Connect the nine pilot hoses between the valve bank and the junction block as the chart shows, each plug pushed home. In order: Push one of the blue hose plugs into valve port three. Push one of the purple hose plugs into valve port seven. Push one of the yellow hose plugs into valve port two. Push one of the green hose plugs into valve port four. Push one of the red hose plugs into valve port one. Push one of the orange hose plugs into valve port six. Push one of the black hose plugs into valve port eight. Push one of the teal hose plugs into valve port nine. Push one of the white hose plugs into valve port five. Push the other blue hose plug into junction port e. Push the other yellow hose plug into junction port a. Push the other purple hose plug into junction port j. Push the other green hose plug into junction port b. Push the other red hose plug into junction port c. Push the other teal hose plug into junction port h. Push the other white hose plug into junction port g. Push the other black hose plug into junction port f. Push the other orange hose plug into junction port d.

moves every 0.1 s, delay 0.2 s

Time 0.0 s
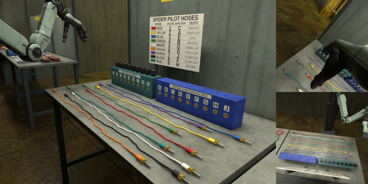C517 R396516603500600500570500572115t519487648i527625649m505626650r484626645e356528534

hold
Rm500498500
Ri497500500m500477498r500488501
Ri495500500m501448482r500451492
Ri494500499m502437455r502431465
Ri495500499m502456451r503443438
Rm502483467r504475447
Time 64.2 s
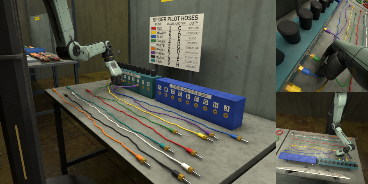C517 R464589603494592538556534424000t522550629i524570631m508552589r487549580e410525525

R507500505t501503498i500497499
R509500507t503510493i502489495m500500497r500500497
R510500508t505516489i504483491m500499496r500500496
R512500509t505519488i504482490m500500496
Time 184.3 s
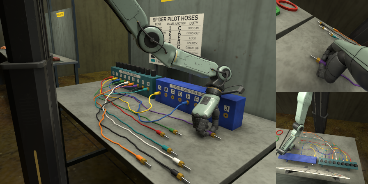C517 R570603439512599491417505445003t523539627i525570629m508552585r486548575e510508457

Rt500508497i501493498m500500496r500501497
R500500500t500509497m500500496r500501497
R500498500
R500494500t501509497i501492497m500501497r500501497
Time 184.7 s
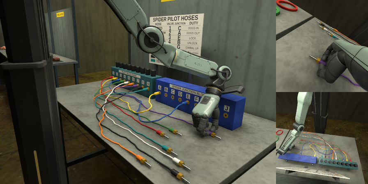C517 R570603439512599491417505445002t522539628i524570630m508552579r486549571e509509457

R500489500
R500482500
R499478500m500501499r500502499
R499485500
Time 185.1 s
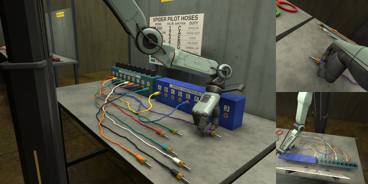C517 R570598439512599491417505445002t522540628i524570631m508553576r486550568e506511456

hold
hold
hold
R501491500500496498500
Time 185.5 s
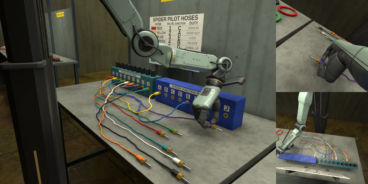C517 R570594439512599491417505445003t522540628i524570631m508554576r486552568e505512456

R501482499501493496500
R499479499502489496500
R498480498504486496500
R498488497506484498500
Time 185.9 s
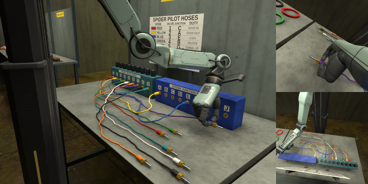C517 R571589439516598493422509439003t522540628i524570631m508554576r486552568e497516456

R499496497506483499500
R500500497506483500500
R500501497506483500500
R500500498505483499500
